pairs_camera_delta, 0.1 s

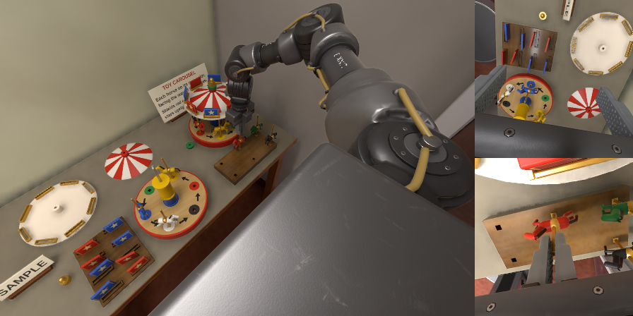R 11 -111 858, 0 60 80, 69 -58 43, 5. L -530 66 375, 0 60 80, -69 -58 44, 110. Base. Camera 762, 0 -60 -80

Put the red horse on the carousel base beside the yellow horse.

R: position x=-1 y=-9 z=-14 rotation rx=-0.1 ry=-0.1 rz=+0.1 grip=-5 | L: position x=+0 y=+0 z=+0 | base forward=+0 left=+0 turn_left=+0.0
